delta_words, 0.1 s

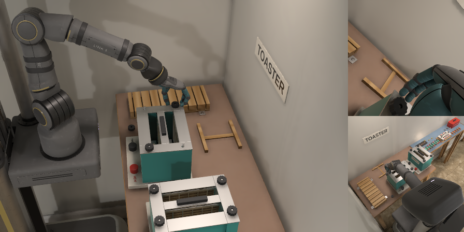R 6 835 1037, 0 100 1, 100 0 8, 33, tips 13 17 105, 18 62 106, 4 62 106. Base. Camera 1009, 0 65 76, 100 0 0

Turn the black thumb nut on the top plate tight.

R right 1 down 3 near 1 ccw 34 open 1t500499500i500501500m500500500 B500500500
